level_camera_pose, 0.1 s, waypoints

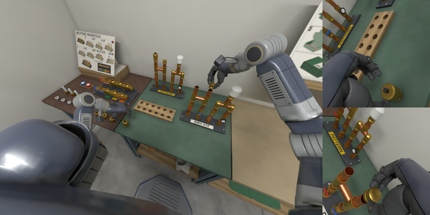R 256 339 424, 0 100 0, -14 0 99, 21, tips 14 29 124, 24 66 125, 6 66 125, -10 43 56, -22 42 51. L -233 556 368, 0 100 0, -86 0 -52, 45, tips 15 -17 124, 24 -77 125, 6 -77 126, -10 -40 66, -22 -39 60. Base. Head 22 51. Camera 1445, 0 78 63, 100 0 0
R564585356500600500486500599021t500500500i500500500m500500500r500500500l500500500 L442639342500600500414500448045t500500500i500500500m500500500r500500500l500500500 B500500500 E500500

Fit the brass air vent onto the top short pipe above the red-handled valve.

R564585356500600500485500599007t502516495i499491498m500493498 L441640342500600500414500448045r500500499l500500499 E497500
